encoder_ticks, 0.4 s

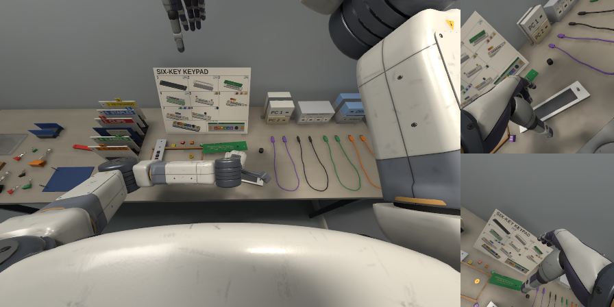R joints 112 -1 -79 72 -107 96 -109, 568 113 461, 0 0 -100, 100 0 0, 96, tips 15 -12 123, 21 106 124, 4 106 125, -13 107 122, -28 104 102. L joints 46 20 -84 121 12 -94 77, 391 -35 62, 0 -1 -100, -97 23 0, 68, tips 15 9 124, 17 -103 124, 5 -45 86, -10 -40 67, -21 -39 60. Torso joints 731. Base. Head 0 58. Camera 119 0 628, 53 0 -85, 0 -100 0
3326,2034,1144,2870,827,3135,811,96,15,-12,123,21,106,124,4,106,125,-13,107,122,-28,104,102,2569,2274,1090,3429,2186,980,2922,68,15,9,124,17,-103,124,5,-45,86,-10,-40,67,-21,-39,60,731,0,0,2048,2048,2708

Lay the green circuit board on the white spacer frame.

3326,2034,1144,2870,827,3135,811,96,15,-12,123,21,106,124,4,106,125,-13,107,122,-28,104,102,2569,2275,1093,3425,2188,981,2923,69,15,10,124,15,-100,125,7,-43,74,-10,-40,67,-21,-39,60,731,0,0,2048,2049,2708
